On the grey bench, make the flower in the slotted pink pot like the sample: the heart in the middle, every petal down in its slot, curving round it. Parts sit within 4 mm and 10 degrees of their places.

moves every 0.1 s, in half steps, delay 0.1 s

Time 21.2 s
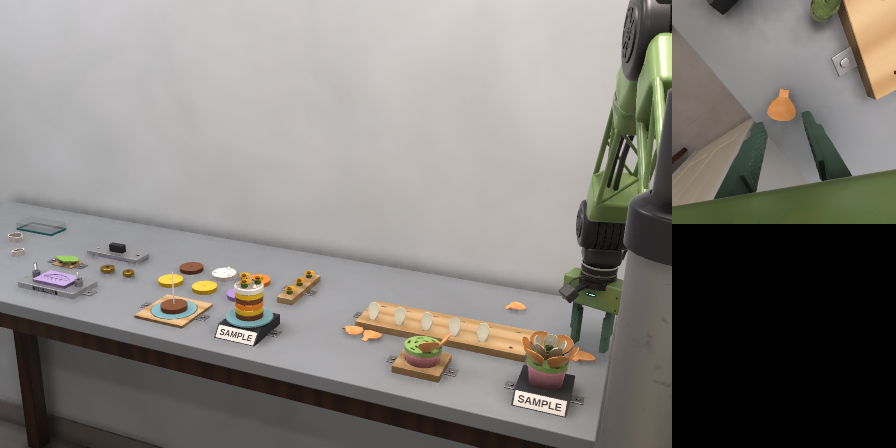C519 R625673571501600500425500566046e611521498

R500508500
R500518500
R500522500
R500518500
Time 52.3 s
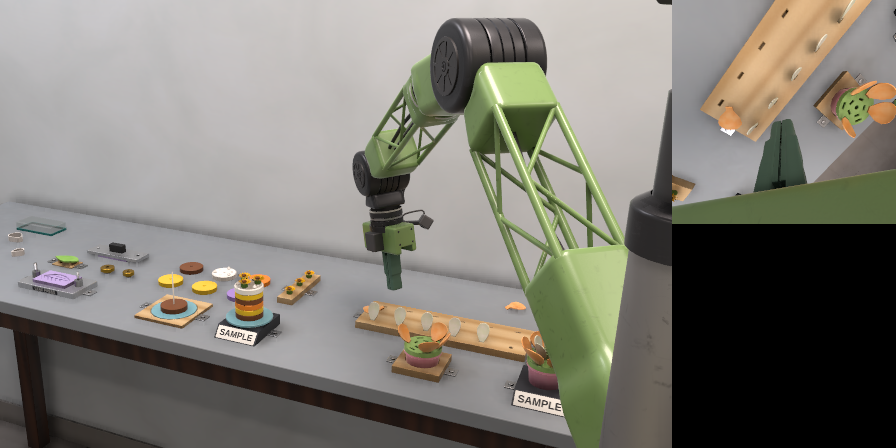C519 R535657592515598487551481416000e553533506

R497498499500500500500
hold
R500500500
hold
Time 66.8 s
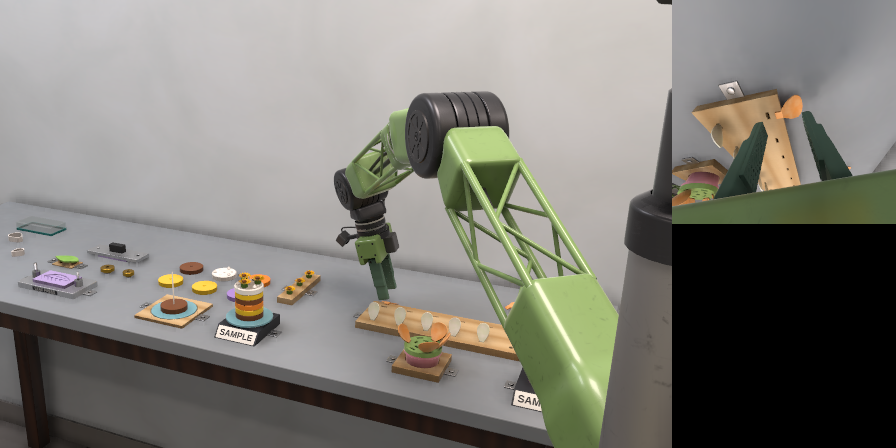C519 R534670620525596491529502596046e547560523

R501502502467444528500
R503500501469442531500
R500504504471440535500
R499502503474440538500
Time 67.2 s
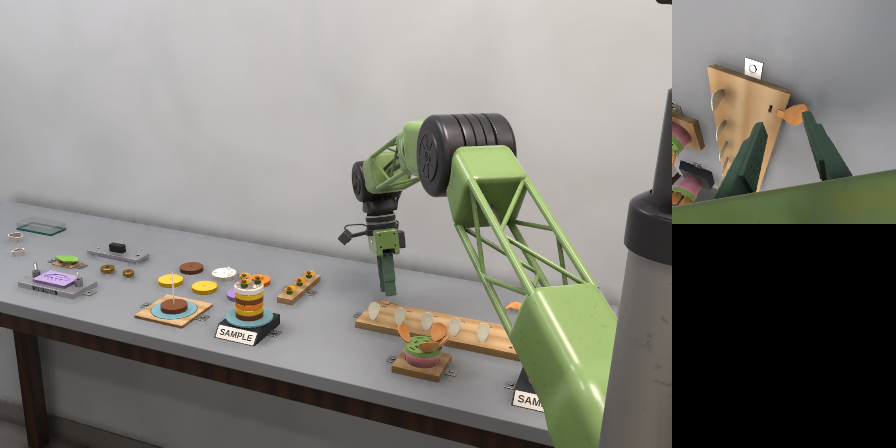C519 R534670620511596475483527595046e552569529

R499502503477442543500
R501502502481442546500
R501502502484442548500
R500502500487444549500
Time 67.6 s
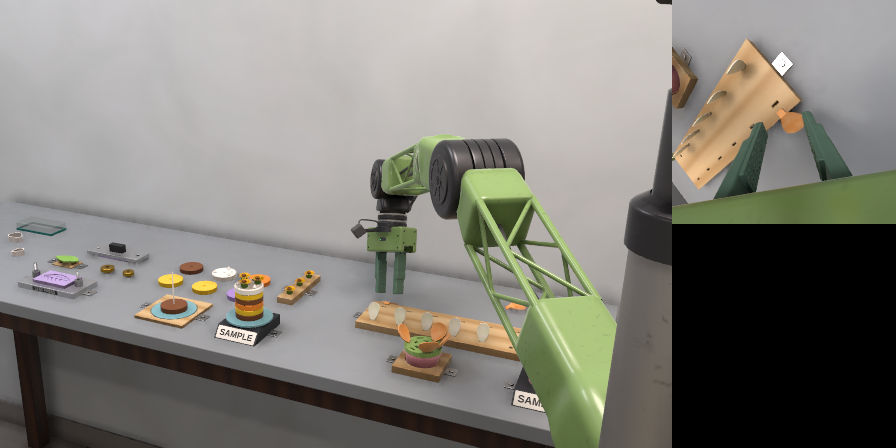C519 R534670621495592461435527571046e558580536

R499504503491452545500
R499504503494462537500
R500502500497472529500
R500504500497480520500
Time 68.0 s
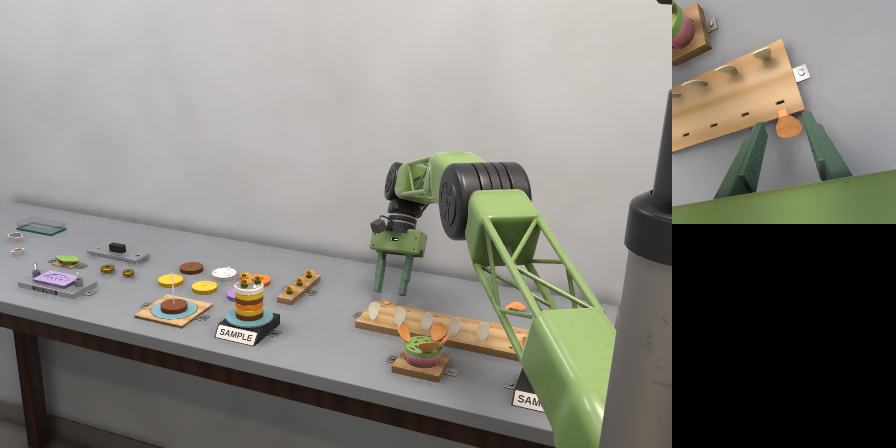C519 R533671621482586451410506543046e563591540

R500502500498490510500
R498504501500496504500
hold
hold
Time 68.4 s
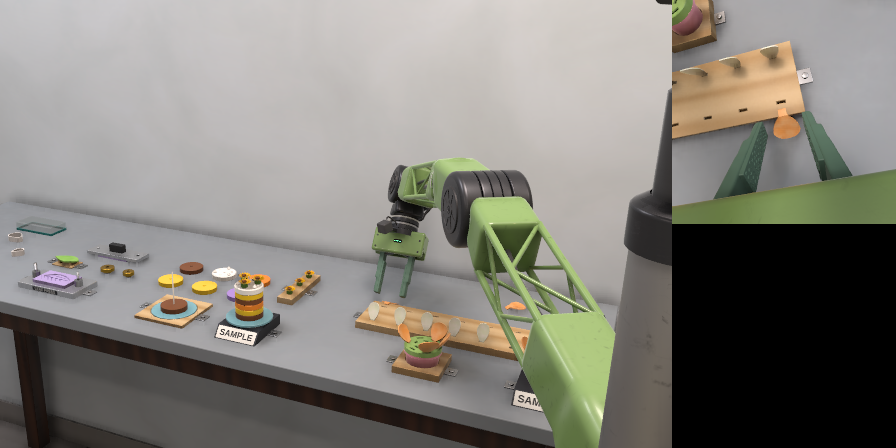C519 R533671621479584449407499537046e564594542

R502510499499502498500
R502520499
R501524502
R500520500
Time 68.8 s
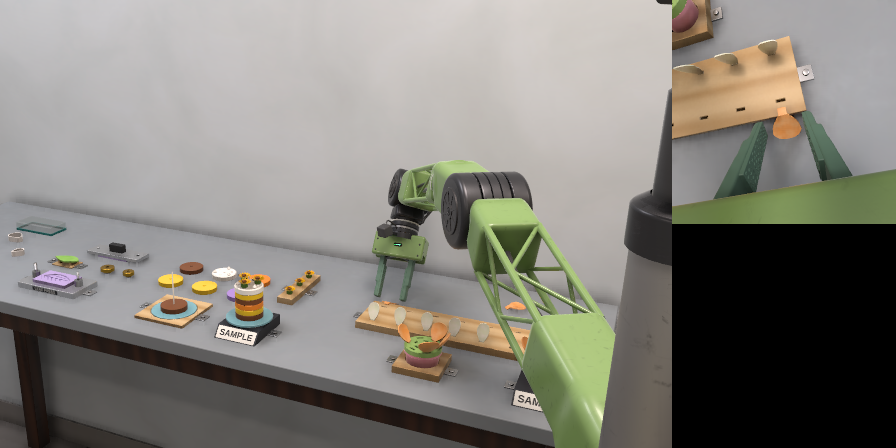C519 R534674621480584449407500537046e564595542

R500512500
R500508500500500500492
hold
hold
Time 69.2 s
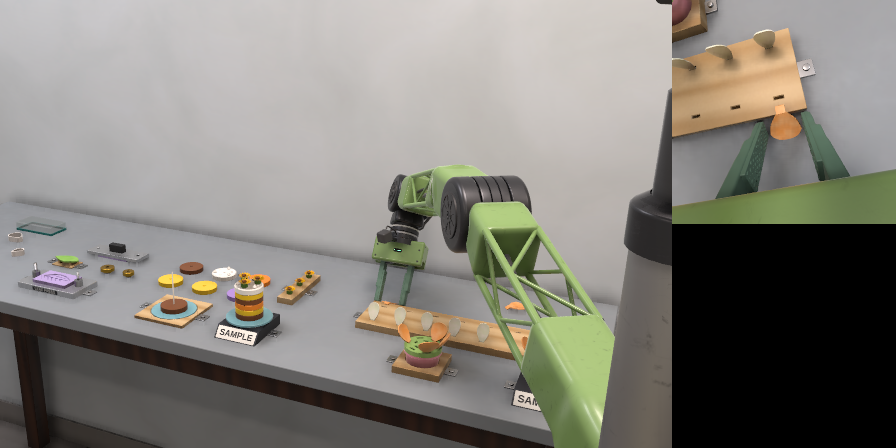C519 R534677621480584449407500537039e564597542

hold
R500498500499500498500
R500488500501502493500
R500480500506504486500
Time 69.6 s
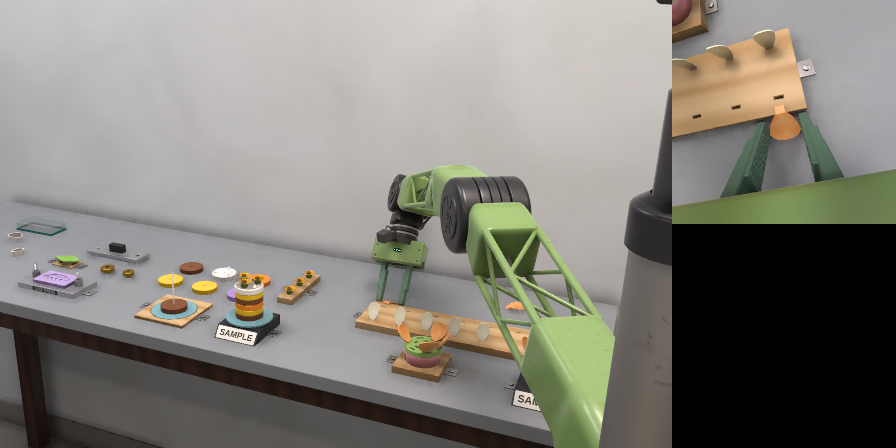C519 R534676621481584449407501538038e564597542

R501478497511508470500
R501482497519510453500
R502488499529512438500
R504486498539512431500
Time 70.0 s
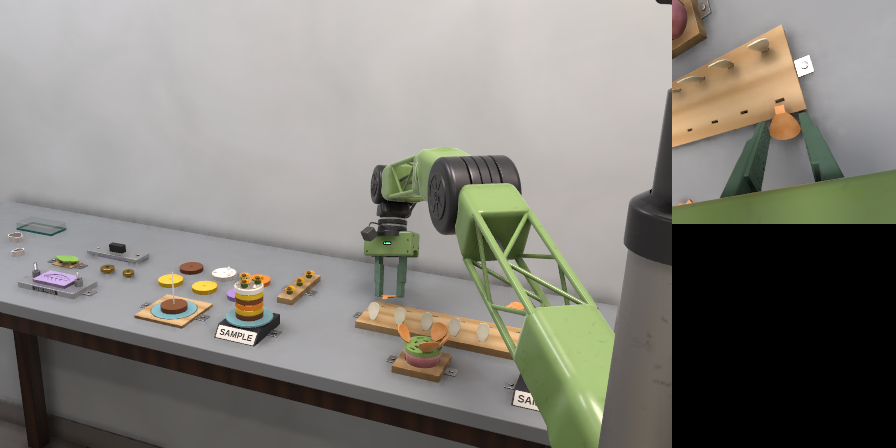C519 R534672621501591459413521545038e558587538

R504486498544508433500
R502488499548504435500
R502490499552496443500
R502490499553488453500
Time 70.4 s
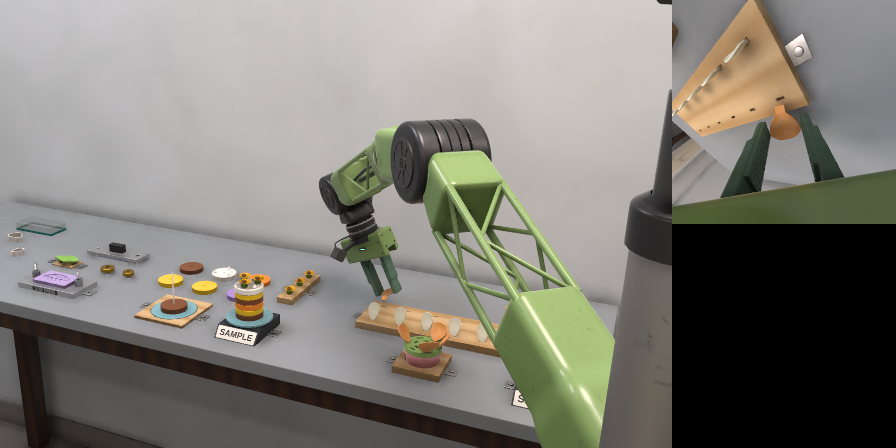C519 R535670621545589489432542561038e542571528

R502488499552484460500
R498492501548480471500
R496496500543476483500
R499492498541472488500
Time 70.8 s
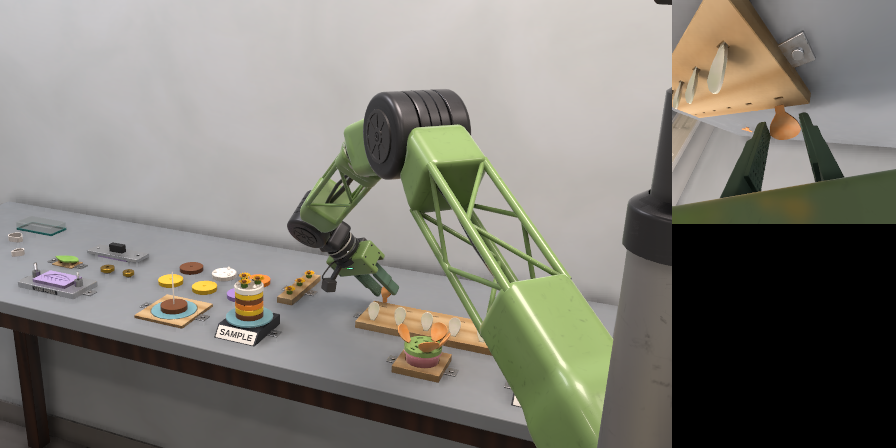C519 R535668621565572526434535567038e532559517

R496494497538470494500
R495496498531468504500
R495496498526468512500
R496498497521470514500
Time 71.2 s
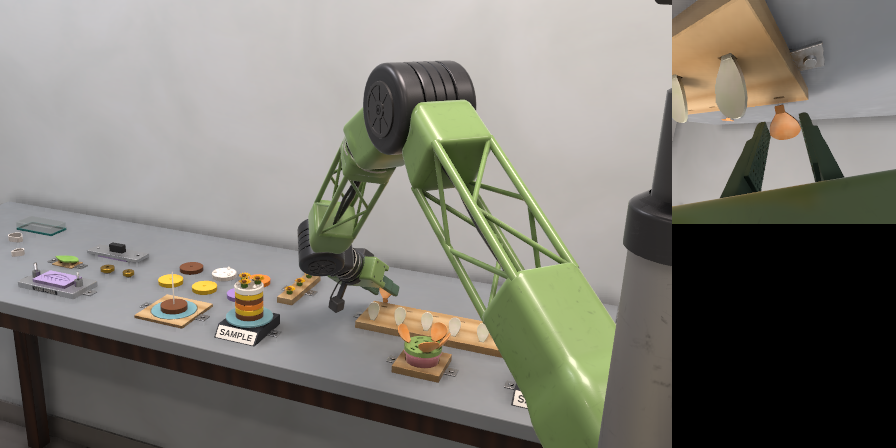C519 R534667620555560558420519557038e531548510

R494500496516472519500
R496502497509476518500
R497504499503484514500
R497504499500492509500
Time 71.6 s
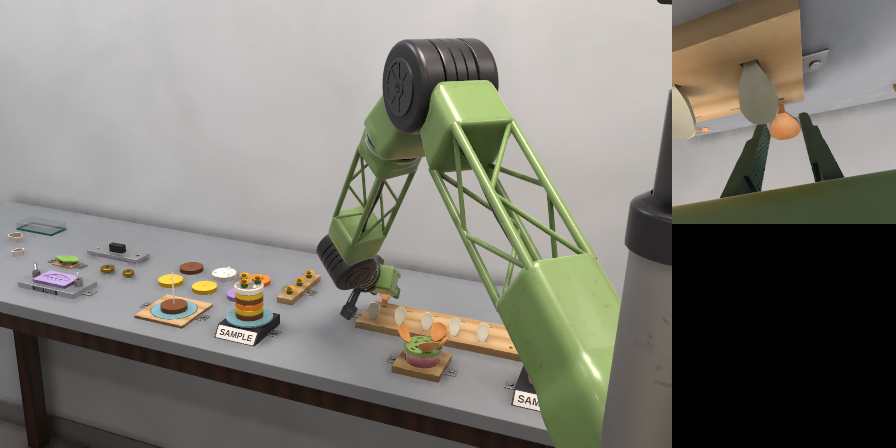C519 R533667619536559572409503542038e537540506

R499502498500496504500
hold
R501500502
hold
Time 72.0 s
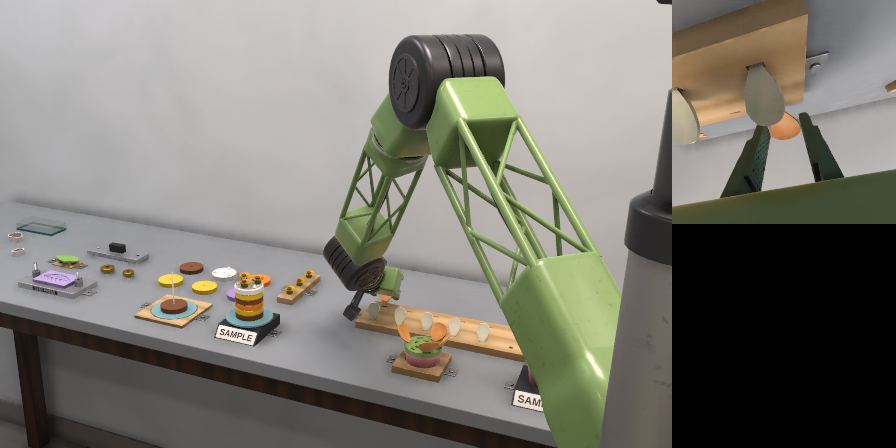C519 R533667619532560573408500539038e539539506

hold
R500502500
R500506500501500497500
R501510502
R498510501
R500508500
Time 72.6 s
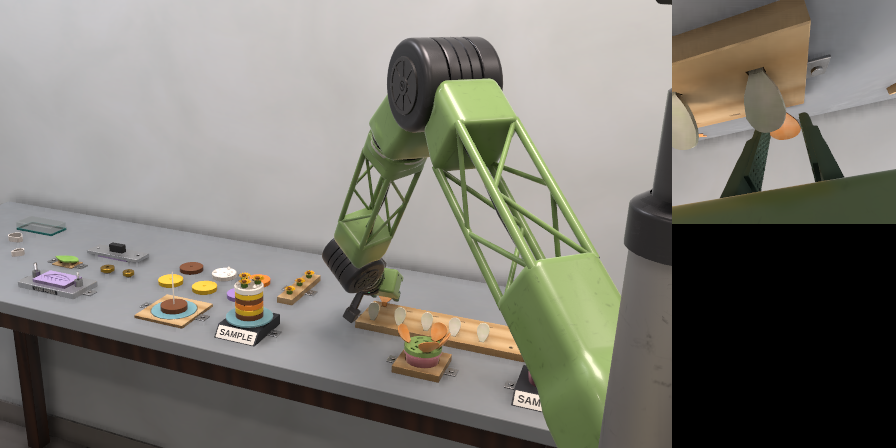C519 R533669619532560574408501539038e539540506

R500508500
R500508500
R500506500
R500504500
